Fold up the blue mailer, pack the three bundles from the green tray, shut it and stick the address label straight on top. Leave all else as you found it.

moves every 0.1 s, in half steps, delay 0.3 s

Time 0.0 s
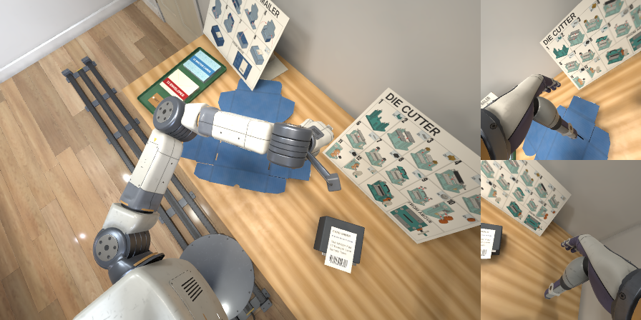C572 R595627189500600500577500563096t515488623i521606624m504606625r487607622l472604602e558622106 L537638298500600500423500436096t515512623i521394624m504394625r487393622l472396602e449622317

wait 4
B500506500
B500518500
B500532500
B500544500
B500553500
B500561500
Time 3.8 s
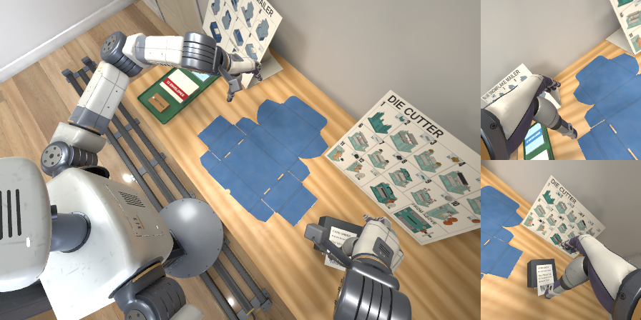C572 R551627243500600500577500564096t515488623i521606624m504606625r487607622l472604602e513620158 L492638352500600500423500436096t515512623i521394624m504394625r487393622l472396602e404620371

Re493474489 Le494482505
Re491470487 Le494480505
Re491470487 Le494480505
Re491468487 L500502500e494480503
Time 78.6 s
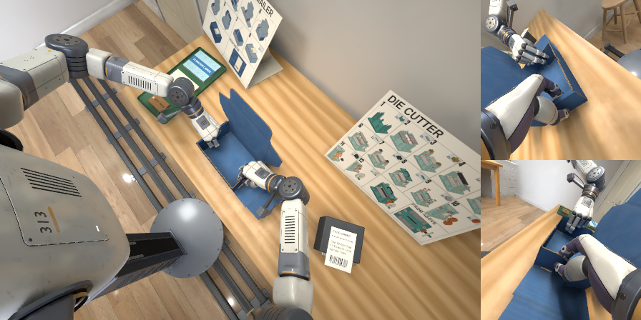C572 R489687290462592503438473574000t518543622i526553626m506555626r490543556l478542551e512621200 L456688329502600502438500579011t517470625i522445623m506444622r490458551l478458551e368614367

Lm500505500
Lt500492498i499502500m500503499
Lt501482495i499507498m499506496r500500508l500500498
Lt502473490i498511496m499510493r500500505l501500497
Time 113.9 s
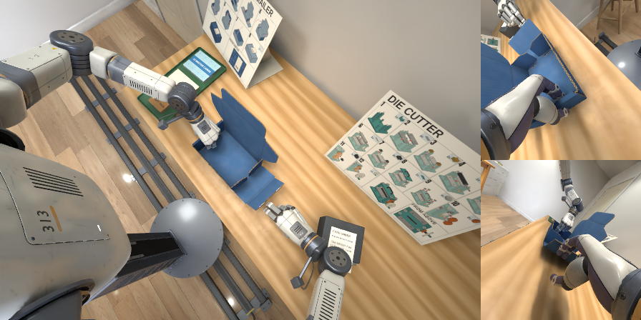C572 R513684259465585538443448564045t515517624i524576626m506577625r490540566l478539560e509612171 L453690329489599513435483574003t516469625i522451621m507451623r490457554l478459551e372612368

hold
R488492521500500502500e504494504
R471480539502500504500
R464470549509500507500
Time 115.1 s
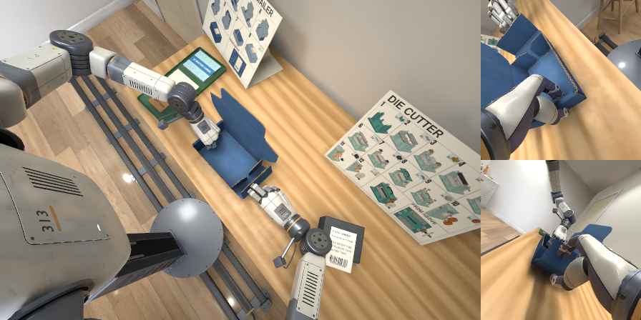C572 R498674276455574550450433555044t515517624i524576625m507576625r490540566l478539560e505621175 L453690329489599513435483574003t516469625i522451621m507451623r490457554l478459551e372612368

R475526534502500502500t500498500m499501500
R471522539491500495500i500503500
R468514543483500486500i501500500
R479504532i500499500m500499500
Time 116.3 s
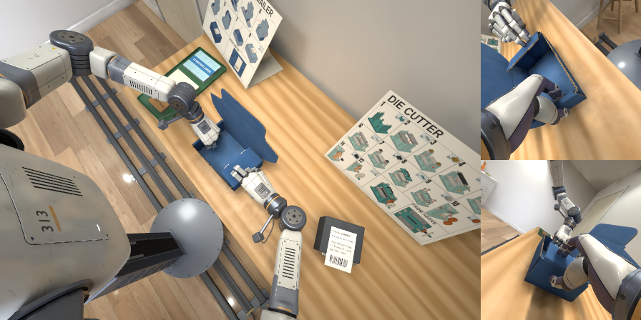C572 R487677289458577547449436558050t515514624i524579625m506580625r490540566l478539560e503627182 L453690329489599513435483574003t516469625i522451621m507451623r490457554l478459551e372612368

R491514515469500473500t500499500i500501500r500500502l500500501
R493518513470500475500t499500500i500501500m500501500l500500502
R495522511472500478500t500505500i500498500m500499500r500500501l500500501
R501522506476500480500t501509499r500500497l500501498
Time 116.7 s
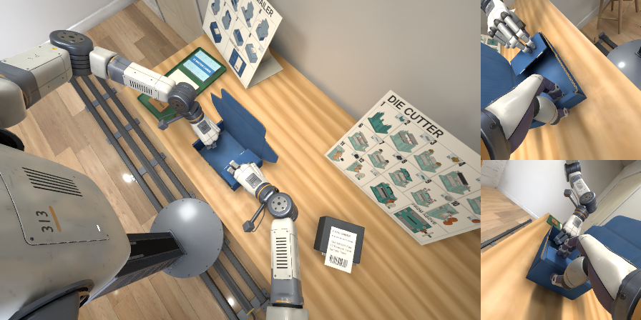C572 R484679292473591531439459568041t515519624i524574625m506576625r490540563l479539557e510621186 L453690329489599513435483574003t516469625i522451621m507451623r490457554l478459551e372612368

R502518502483500486500r500500497l501500497
R504516500489500491500i500497500m500497500r500500497
R504514500494498497500t501507499i499497500m500497500r500500497l500501498
R506512497496498498500t501507499i499496499m500496499l500501498e505494506
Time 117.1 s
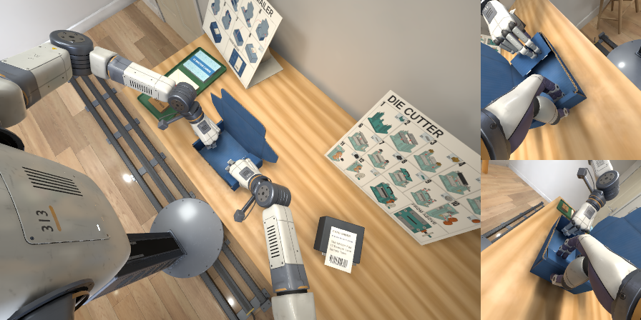C572 R484683292488598514435482573039t515520624i524574625m506575625r490540564l478539558e515615193 L453690329489599513435483574003t516469625i522451621m507451623r490457554l478459551e372612368

R508510497500500502500t500508499i499496499m500496499r500500497l500500498
R510508495505500506500t500508499i500495499m500496499r500501497l500501498
R509506493507500507500i500495500l500501498
R510506495507500505500t500507499i500495500m500497500r500501498l500501498
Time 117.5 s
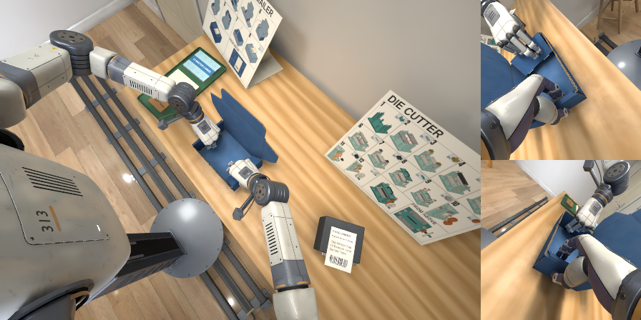C572 R485684291491599510434486574031t516525623i523571625m506572624r490540560l479540555e517613195 L453690329489599513435483574003t516469625i522451621m507451623r490457554l478459551e372612368

R508506497498500500500i500494499m500496500r500501498l500501498
R506506501489500493500i499493498m500495499
R504504504485500487500t501504500i499492499m500494499
R504504504482500484500r499501499
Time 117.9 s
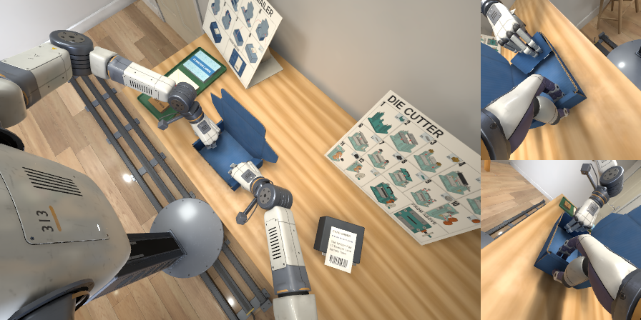C572 R486685290488598514434481573026t515530623i524570625m506570624r490541558l478541552e516614192 L453690329489599513435483574003t516469625i522451621m507451623r490457554l478459551e372612368

R506504503482500484500i500494499
R506504503483500486500t500504499i500493498m500495499
Ri499492498r500501499
R508506499494500497500t500504499
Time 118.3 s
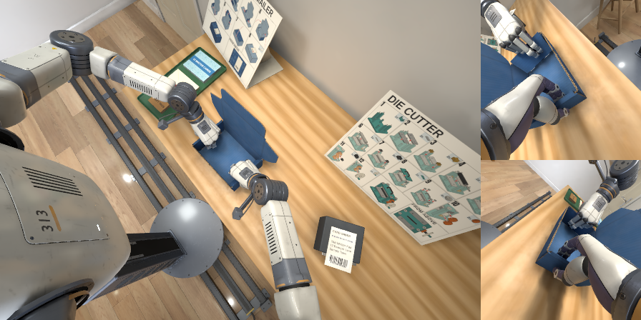C572 R486685290497600504433495574019t516533623i523566625m506567624r490542556l478542551e517612196 L453690329489599513435483574003t516469625i522451621m507451623r490457554l478459551e372612368

hold
R506504499m499495499
hold
hold
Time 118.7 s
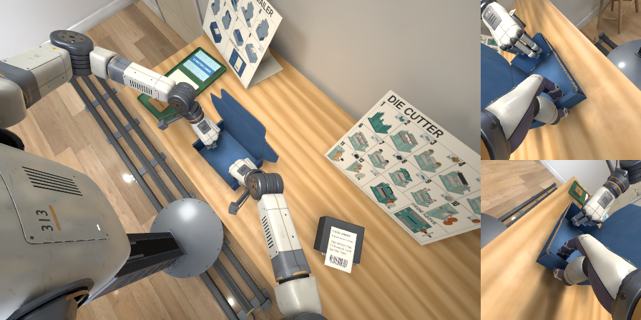C572 R486685290502600498433503574017t516534623i523565625m507566624r490543556l478542551e519611200 L453690329489599513435483574003t516469625i522451621m507451623r490457554l478459551e372612368

hold
R508506501498500498500t501509497i499491498m500493497
R510506501496498498500t501514495i499489497m500491496
R512508503496498496500i499489497m500491496
R512506503496498496500t501514495i499487496m500490496
hold
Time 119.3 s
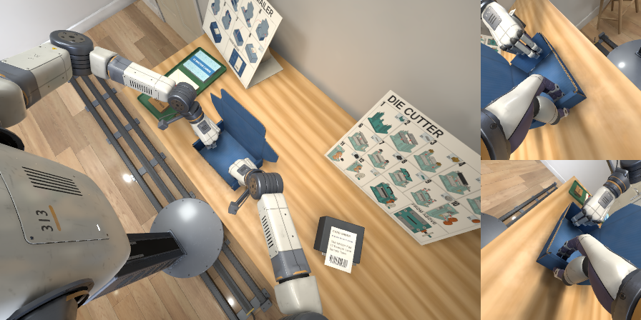C572 R486685290503600497433504574016t515534623i523565625m506565625r490543556l478542551e519610200 L453690329489599513435483574003t516469625i522451621m507451623r490457554l478459551e372612368

R508506501t501513496
hold
hold
R508502499500498502500t502523490i497484494m499486494
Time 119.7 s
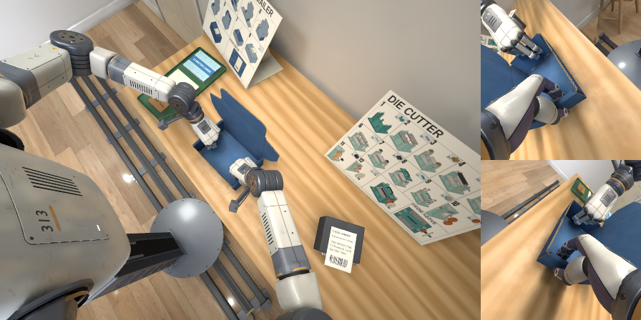C572 R487686290505600495432507573013t516535622i524563625m507564624r490543556l478542551e519610202 L453690329490599513435484574003t516469625i522451621m507451623r490457554l478459551e372612368

R510500501502498504500t502526489i497482494m499485494
R510498501502498504500t503526488i497481493m498484493
R510496501502498504500m498483493
R508498501502498502500 L492528501
hold
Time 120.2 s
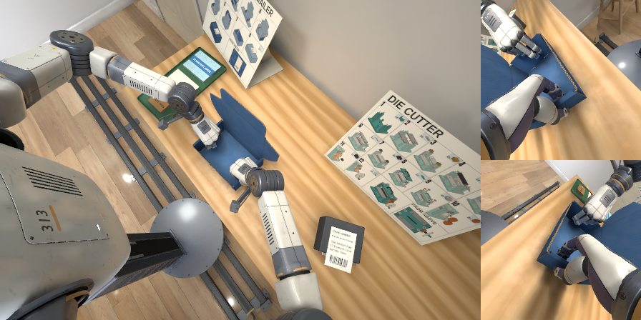C572 R488686290504600496432506573012t516537622i524563625m507564624r490543556l478542551e519610201 L453690329490599513435484574003t516469625i522450621m507451623r490457554l478459551e372612368

hold
hold
hold
R506502503
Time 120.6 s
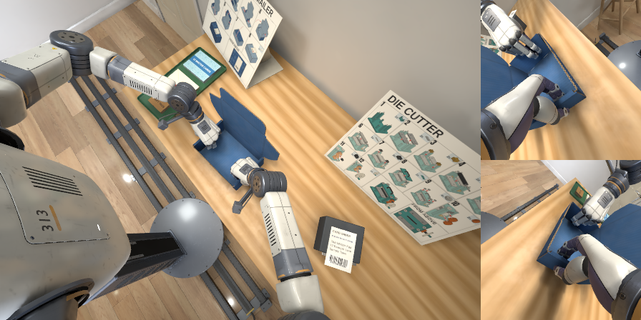C572 R488685290502600497431504572011t516537622i525563625m506563625r490543556l478542551e519610200 L453690329490599512435484574003t516469625i522450621m507450623r490457554l478459551e372612368

R507502505498498498500
R509502505
R509502507498498498500
hold
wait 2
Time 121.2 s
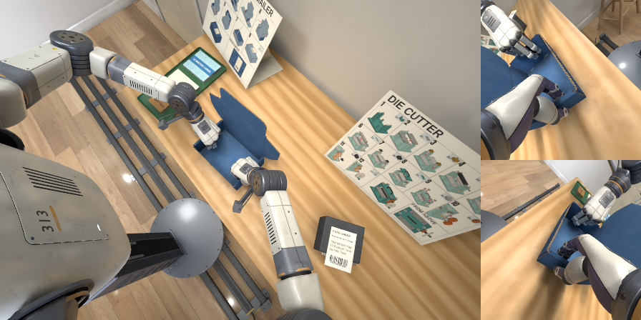C572 R489685290503600497430505572010t516537622i525562625m506563624r490543556l478542551e519610201 L454690329490599512435484574003t516469625i522450621m507450623r490457554l478459551e372612368

Rt504535481i495476489m499479488
Rt504537479i495475488m499478487
Rt504539477i493473487m498476486
Rm494478488
hold
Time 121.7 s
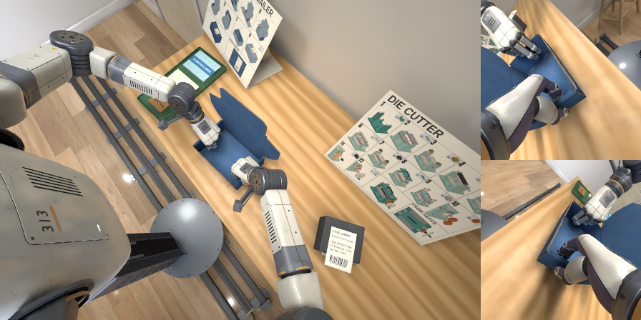C572 R489685291504600496430505571010t516537622i526561625m507562624r490543556l478542551e519610202 L454690329490599512435484574003t516469625i522450621m507450623r490457554l478459551e372612368

hold
hold
R503502506
R503504506
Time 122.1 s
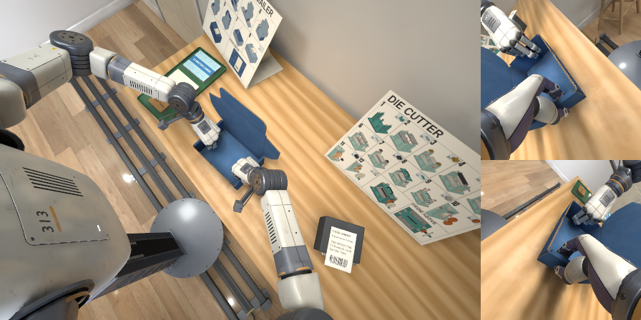C572 R489685290504600496430506571005t516539622i525559624m508559624r490543556l478542551e519610202 L454690329490599512435484574003t516469625i522450621m507450623r490457554l478459551e372612368

R503506506
hold
hold
R501502506t505537478i494475487m497478487
hold
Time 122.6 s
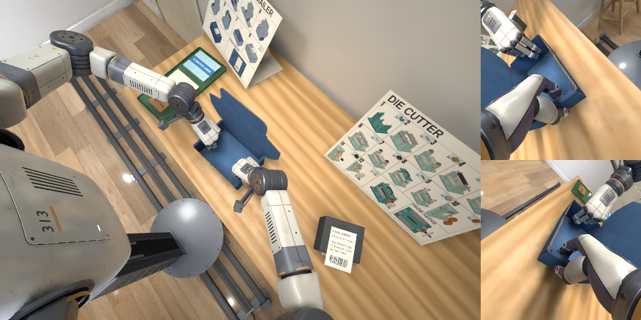C572 R489686290504600496430506571005t516539622i525559624m508559624r490543556l478542551e519610202 L454690329490599512435484574003t516469625i522450621m507450623r490457555l478459551e372612368

hold
R501504506498498500500t505532483i497479490m499482489
R501504508498498498500t505525489i498483493m499485492l500500499
R503506508496498496500t504518494i500487495m501488494
R503508506t506513496i503490496m504491495
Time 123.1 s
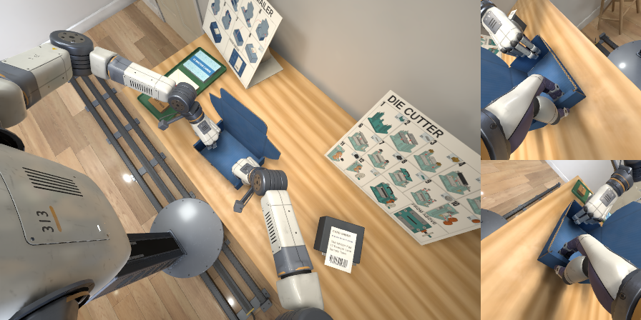C572 R489686290504600496430506571005t515539622i523559624m506559624r490543556l478542551e519610202 L454690329490599512435484574003t516469625i522450621m507450623r490457555l478459551e372612368

R500516504498498498500t503510497i500491497m501493496
R500524502t502509497i499492497m500494497
R502528500498500498500t501509497i499493498m500496498
R502534498t501509498i500496499m500498500
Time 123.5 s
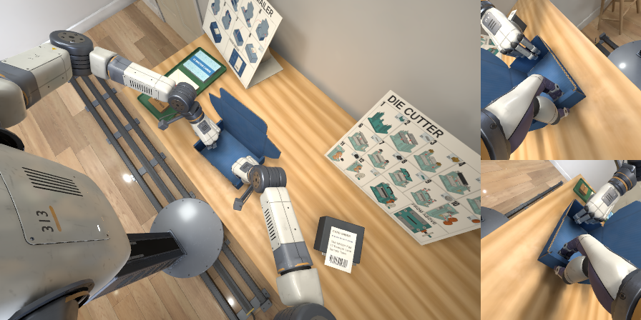C572 R489686291506600494429508570006t515537623i523558624m506559624r490543555l478542550e519610204 L454690329490599512435484574003t516469625i522450621m507450623r490457555l478459551e372612368

R504540498496500500500t501511497i500498500m500500501l501500501e497508508
R504544496i500499500
R505542493494500503500m500501501
Rt500512496
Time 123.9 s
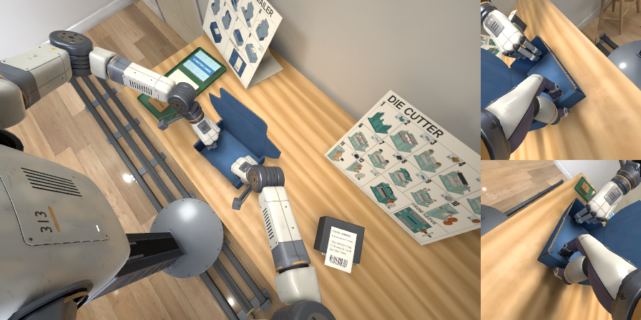C572 R489687292508600495429509570006t516534624i523555623m506556622r490543554l478542550e519611204 L454690329490599512435484574003t516468625i522450622m507450623r490457555l478459551e372612368

hold
Ri500501500
hold
Rt500512497m500501500
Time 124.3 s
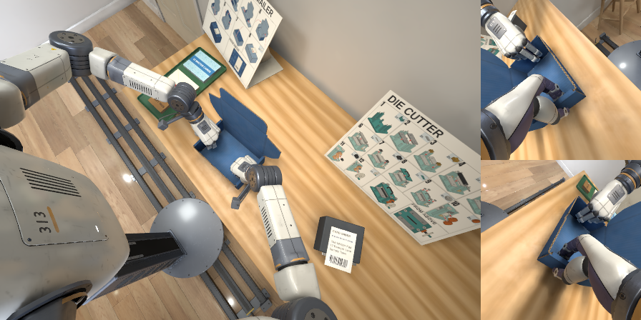C572 R489688292510599495429511569008t516533624i523555624m506556623r490543552l478542551e519610206 L453690329490599512435484574003t516468625i522450622m507450623r489456555l478459551e372613368

Ri500499500
Rt501520493i499495498m500497498r500500505
R507536489t503531487i499490496m499491496
Rt503533485i498490495m499491495
R509536487495500509500t503533485i498490496m500492496
Rr499501504
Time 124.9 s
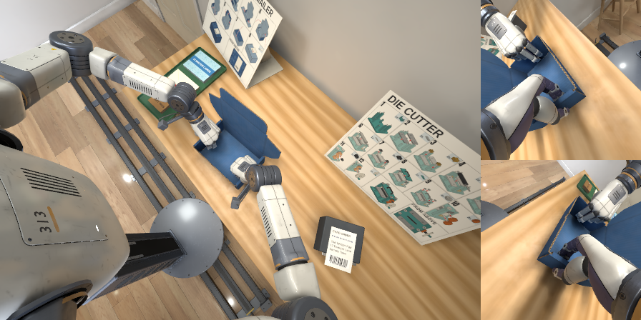C572 R489689292511599495429511569008t516533624i523555623m506556622r490542552l478542551e519610206 L453690329490599512435484574003t516468625i522450622m507450623r489456555l478459551e372613368

hold
hold
hold
hold
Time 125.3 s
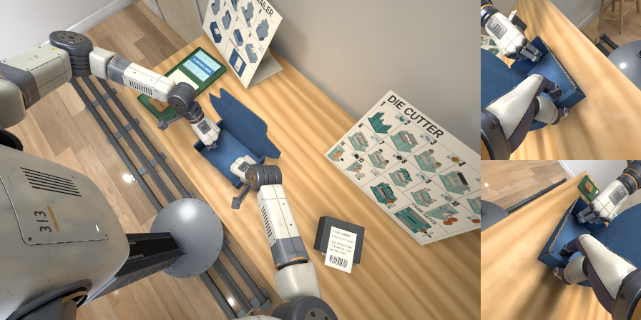C572 R489689292511599495428512568006t516534624i522554623m507554622r490543552l478542551e519610206 L453690329490599512435484574003t516468625i522450622m507450623r489456555l478459551e372613368

R509536489495502509500
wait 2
Rt504537481i499487494m498490495
Rt506545473i498482491m498486492
Rt506546471m498485491
Rt506548470i497481490m499484491
hold
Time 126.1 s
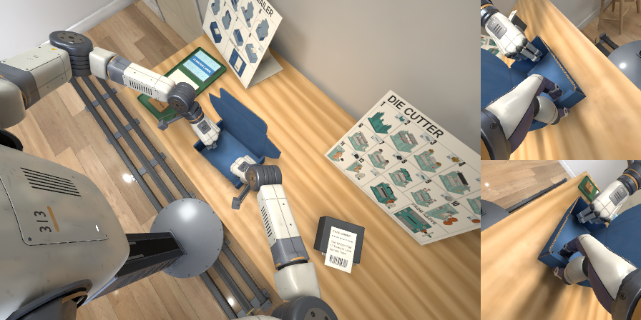C572 R489689292511599495428512568005t516534624i523554623m506554622r490543552l478542551e519610206 L453690329490599512435484574003t516468625i522450622m507450623r489456555l478459551e372613368

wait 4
Rt505543476i499485493m498488493
R507536489t504536482i500489495m499491496r500501503l500500499
R507536491t502529488i500492497m498495498
Rt501524491i500495498m497497499
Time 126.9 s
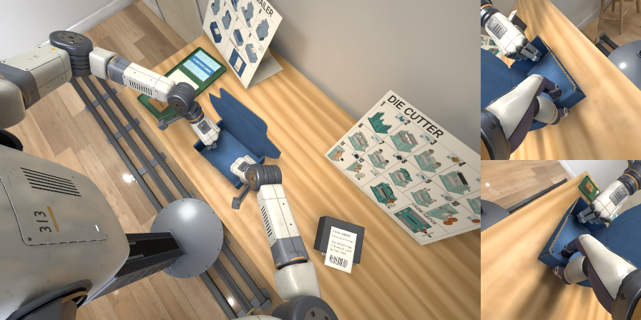C572 R489688292511599494427512568003t516534624i521552623m507552622r490543552l478542551e519610206 L453690329490599512435484574003t516468625i522450622m507450623r489456555l478459551e372613368

R505538491t501521493i500497499m498499500
R505540491t501519494i500498499l501500501
Rt500518494m500501500r499500504
R507542489t500517495i500499500
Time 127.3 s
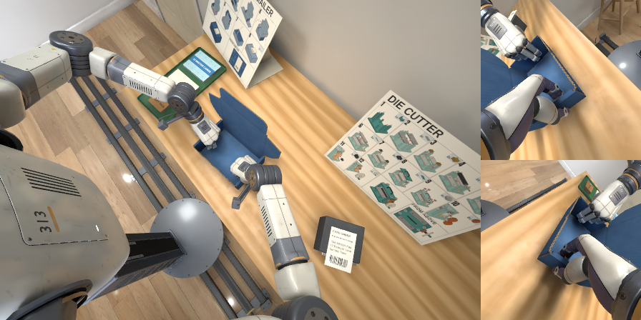C572 R489689292511599495428512568004t516534624i522553623m506553622r490543552l478542550e519610206 L453690329490599512435484574003t516468625i522450622m507450623r489456555l478459551e372613368

Rt500516495
Rt500515496i500499500
Rm500501501
Ri500499500
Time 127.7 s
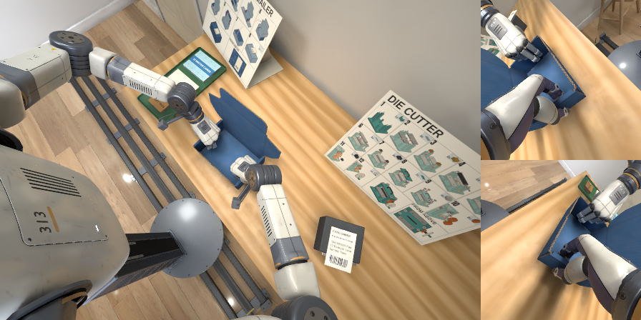C572 R489689292511599495428512568006t516533624i523553623m506554622r490543552l478542551e519610206 L453690329490599512435484574003t516468625i522450622m507450623r489456555l478459551e372613368

Rt500515496
hold
Rt500514496
R507534491 L492524503496496504500
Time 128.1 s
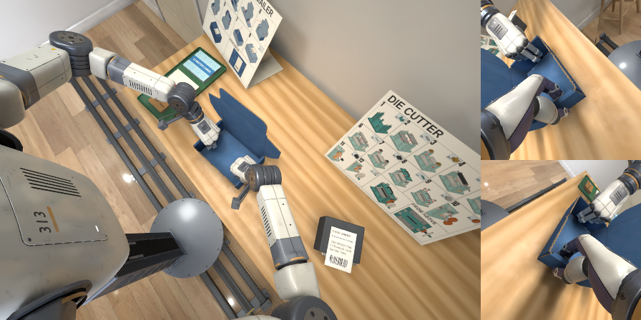C572 R489689292511599495428512568007t516533625i523553624m506555623r490543552l478542551e519611206 L453690329490599512435484574003t516468625i522450622m507450623r489456555l478459551e372613368

R507524491 L490518503496492502500
R509514493 L490512505496486502500
R510504495i500499499 L488504505494484501500
R512502495497504506500 L495502507
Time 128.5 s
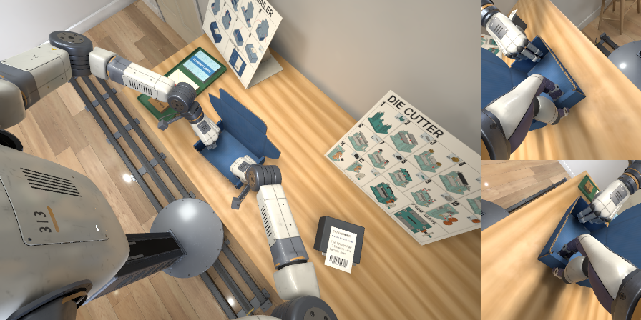C572 R489689292511599495428512568007t516533625i523553624m506555623r490543552l478542551e519611206 L453690329490599512434484573003t516468625i522450622m507450623r490456555l478459551e372613368

R511504489497508506500i499498499 L505502510496496500500
R515506485499512506500i499497499m500498499 L517504511496504500500
R516508480499516506500i499495498m500496498 L527504510496508498500
R518510478498516504500t502511497i499494498 L529504507496510498500
